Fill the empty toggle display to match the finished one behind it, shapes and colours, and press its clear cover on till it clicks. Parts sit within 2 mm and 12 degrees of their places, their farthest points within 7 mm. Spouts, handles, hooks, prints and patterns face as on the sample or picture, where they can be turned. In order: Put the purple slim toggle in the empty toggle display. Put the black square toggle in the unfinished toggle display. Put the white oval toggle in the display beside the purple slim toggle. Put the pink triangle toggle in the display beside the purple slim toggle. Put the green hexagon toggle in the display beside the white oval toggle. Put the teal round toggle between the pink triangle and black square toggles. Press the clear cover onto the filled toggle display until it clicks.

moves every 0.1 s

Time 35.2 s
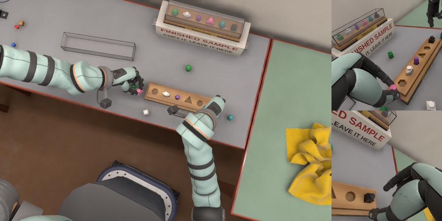C581 R535747289497600506575498566024t513514605i513564605m506536562e531747212 L481746303535588468434499425001t513472604i514451605m506463558e394660297

R532499485510515507500e525503481 L524498494501481499500
R532499484510515506500e523502479 L524499493501481500500
R531499484510515506500e516503479 L524498494501482500500e528512505
R531499484510515506500e512504480 L524498494501482500500e527518505
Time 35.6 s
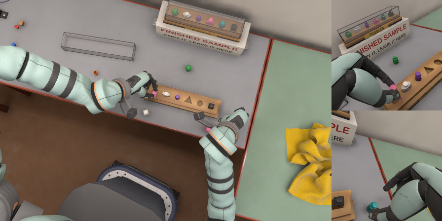C581 R549747284489597523589499546024t513514605i513564605m506536562e540749203 L492746301543588480458500409001t513472604i514451605m506463558e404665300

R531499484511515505500 L524499494500481500500e528523504
R531499485511515504500 L524499494501481499500e528526503
R529499485511515503500 L525498494501481499500e532528500
R526499486511514503500 L525498494501481500500e532529498
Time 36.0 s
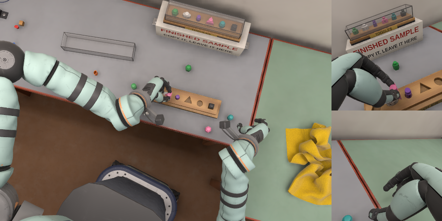C581 R563747278489591541597500525024t513514605i513564605m506536562e544751194 L504746300547588493485499401001t513472604i514451605m506463558e416675301

R520499489509512502500 L524498494501482500500e533529495
R512499493506508501500 L525499493501482500500e528552492
R505499497503504500500 L523499493501482500500e521581484
R500499499501502499500 L517501496501483499500e518591472
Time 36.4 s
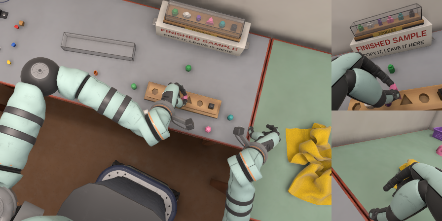C581 R569747275493586551599501512024t513514605i513564605m506536562e545752189 L515745297546588505513499401001t513472604i514451605m506463558e429698298

L509506499501487499500e513572468
L503513500501493500500e506545476
L500513499t501496499e501525485
L499509499501499499500e499515492
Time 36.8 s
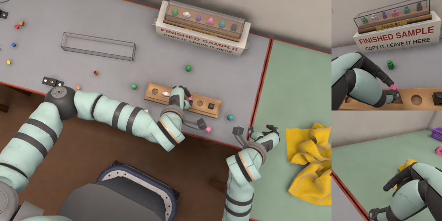C581 R569747275494586551599500512024t513514605i513564605m506536562e545752189 L518750298545589511525499403001t513472604i514451605m506463558e432721287

L499504500e499508496
hold
L499498500501500500500
hold
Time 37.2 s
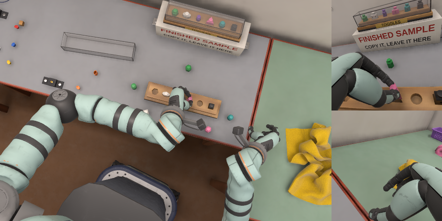C581 R569747276494586551599500512024t513514605i513564605m506536562e545752189 L518752298546588512526500403001t513472604i514451605m506463558e432723286

hold
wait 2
R499498500 L498499500
hold
R498498500
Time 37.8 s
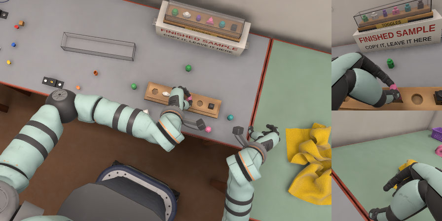C581 R569747276494586551599500512024t513514605i513564605m506536562e545752189 L518752298546588512526500403001t513472604i514451605m506463558e432723286

L499498499
hold
hold
L498501499499498499500
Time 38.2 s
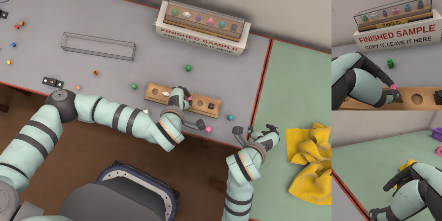C581 R569747276494586551599500512024t513514605i513564605m506536562e545752189 L518752298546588512526500404001t513472604i514451605m506463558e432723286

L497503500499496499500e500510493
L498503500
L499503499500499500500e500509493
L499503499e500509493
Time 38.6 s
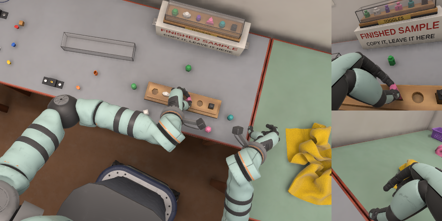C581 R569747276494586551599500512024t513514605i513564605m506536562e545752189 L517754298546588513529499404001t513472604i514451605m506463558e432727283

L499502500e499508494
L499502499e499507495
L499502499e500506495
L499502499e500506495
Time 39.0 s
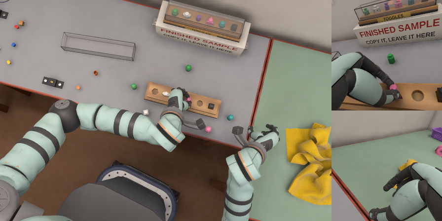C581 R569747276494586551599500512024t513514605i513564605m506536562e545752189 L517756298546588513529499404001t513472604i514451605m506463558e432730281

Le500505495
hold
L499499499
hold
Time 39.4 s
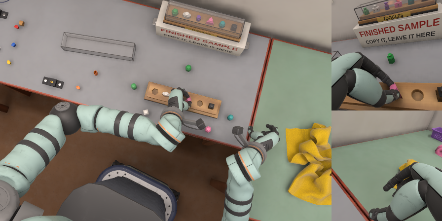C581 R569747276494586551599500512024t513514605i513564605m506536562e545752189 L517756298546588513530499404001t513472604i514451605m506463558e432732279

hold
L499499500t501497499i500502500
Lt500499500i500501500e500505496
Lt500501500i500499500
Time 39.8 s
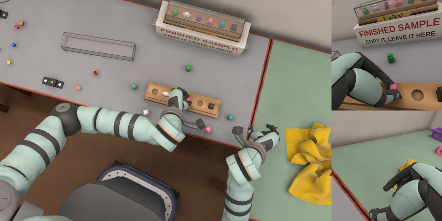C581 R569747276494586551599500512024t513514605i513564605m506536562e545752189 L517756298546588513529499404002t513472604i513451606m506463558e432733278

Lt500502500
L499498499t500502500i500498500
L499496499t500503500i500497500e501503496
L499492499t500506500i500494500m500500501
